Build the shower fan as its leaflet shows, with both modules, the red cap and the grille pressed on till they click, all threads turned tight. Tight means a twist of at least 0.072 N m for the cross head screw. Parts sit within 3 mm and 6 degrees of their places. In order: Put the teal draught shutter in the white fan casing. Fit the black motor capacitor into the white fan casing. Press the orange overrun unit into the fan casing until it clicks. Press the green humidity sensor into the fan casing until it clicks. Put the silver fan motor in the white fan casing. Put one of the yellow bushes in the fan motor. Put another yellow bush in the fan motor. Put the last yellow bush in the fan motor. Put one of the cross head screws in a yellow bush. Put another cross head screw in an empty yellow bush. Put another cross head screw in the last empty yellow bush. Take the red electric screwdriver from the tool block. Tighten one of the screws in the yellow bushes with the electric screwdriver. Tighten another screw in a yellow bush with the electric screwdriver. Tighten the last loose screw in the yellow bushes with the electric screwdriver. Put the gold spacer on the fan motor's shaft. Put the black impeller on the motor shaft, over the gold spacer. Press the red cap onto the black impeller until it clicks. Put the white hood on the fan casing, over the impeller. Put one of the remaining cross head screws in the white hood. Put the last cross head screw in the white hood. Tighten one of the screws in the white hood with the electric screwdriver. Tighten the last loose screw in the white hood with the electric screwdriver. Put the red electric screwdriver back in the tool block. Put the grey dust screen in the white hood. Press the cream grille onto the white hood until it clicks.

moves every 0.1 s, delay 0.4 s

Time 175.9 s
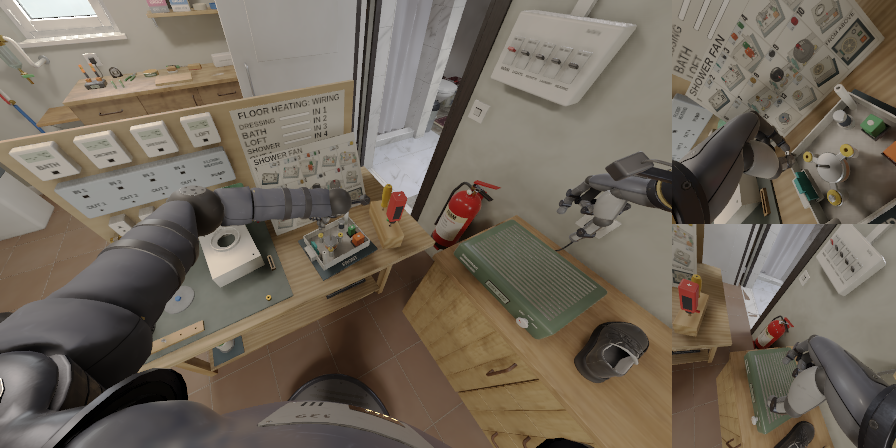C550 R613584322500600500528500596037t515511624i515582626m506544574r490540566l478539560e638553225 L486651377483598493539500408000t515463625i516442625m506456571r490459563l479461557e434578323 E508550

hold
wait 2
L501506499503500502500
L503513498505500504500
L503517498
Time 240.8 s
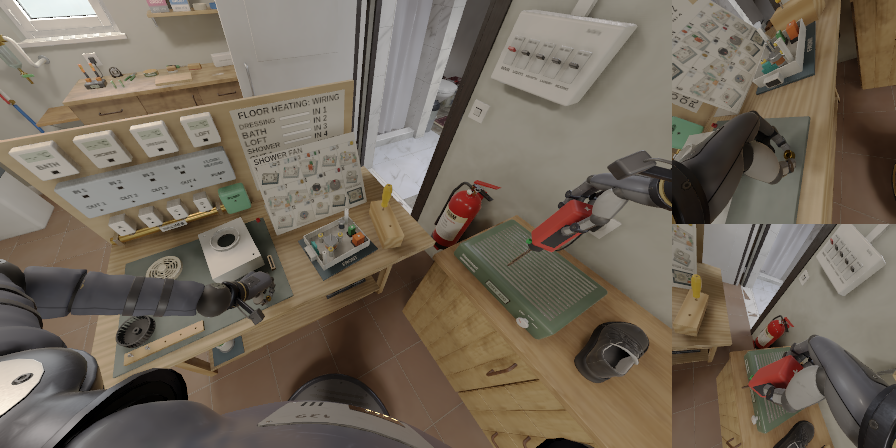C550 R613583321500600500528500596035t527522624i520573626m503571625r487563621l472567609e638552225 L446674321500600500454500411005t515469624i516442626m507456569r490459561l479460555e374575283 E508550

hold
L500497500
L500493500e499494501
L500485499e497490499
L500477500e494487495
L502466502e492482493
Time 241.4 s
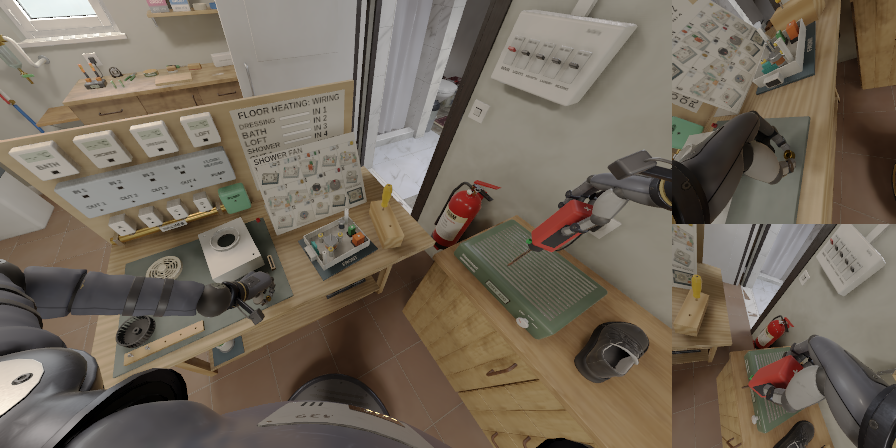C550 R613583321500600500528500596035t527522624i520573626m503571625r487563621l472567609e638552225 L446674321500600500454500411005t515469624i516442626m507456569r490459561l479460555e374575283 E508550

L505458505e494481494
L514461515e501486506
L525471526e510494522
L532484534e521502535
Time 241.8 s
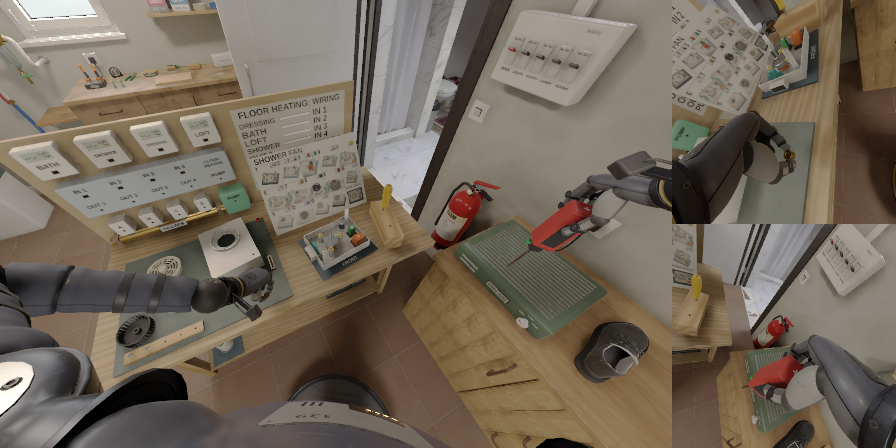C550 R613583321500600500528500596035t527522624i520573626m503571625r487563621l472567609e638552225 L446666321500600500454500411005t515469624i516442626m507456569r490459561l479460555e373571282 E508550

L535494537e528504541
R500499501 L536498538
L536498538
L536498537
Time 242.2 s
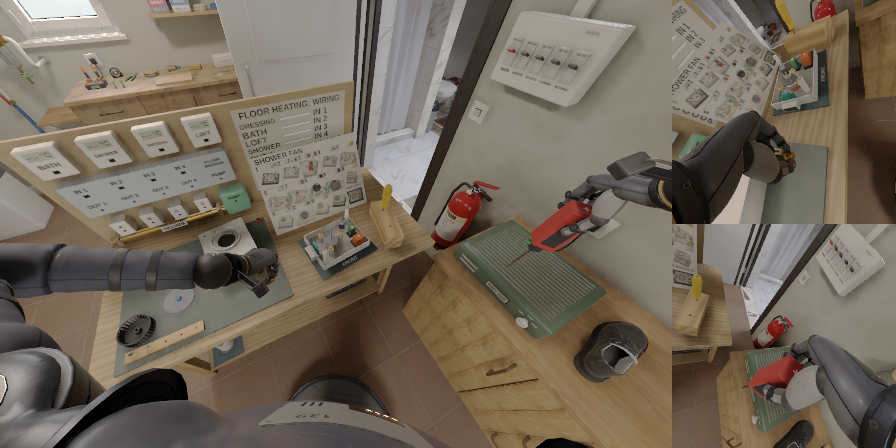C550 R613583321500600500528500596035t527522624i520573626m503571625r487563621l472567609e638552225 L454652330500600500454500411005t515469624i516442626m507456569r490459561l479460555e373565285 E508550

L535499537
L535499537e538502529
L536499537e539499527
L534499536e538499523
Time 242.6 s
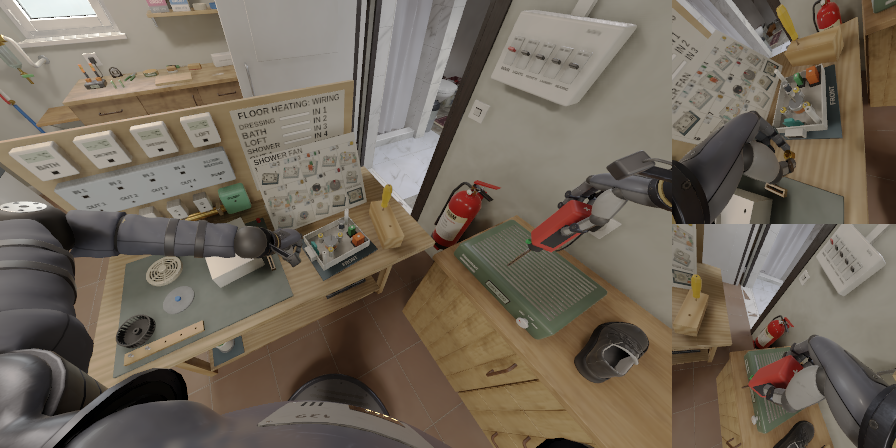C550 R613584321500600500528500596035t527522624i520573626m503571625r487563621l472567609e638552225 L470651346500600499454500411005t515469624i516442626m507456569r490459561l479460555e386567302 E508550

L530499532e535501518
L523499524e527503512
L515501516e520503508
L507501508
